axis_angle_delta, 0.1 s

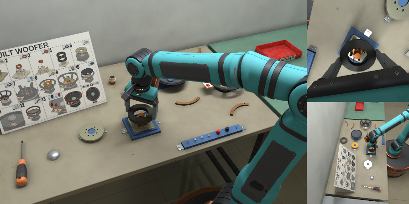R 405 267 75, 0 0 -100, 60 80 0, 98. Camera -450 467 901, 72 -21 -66, -25 -97 3

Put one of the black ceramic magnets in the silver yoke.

position: 0.0 0.0 -1.9; gripper: 8.8
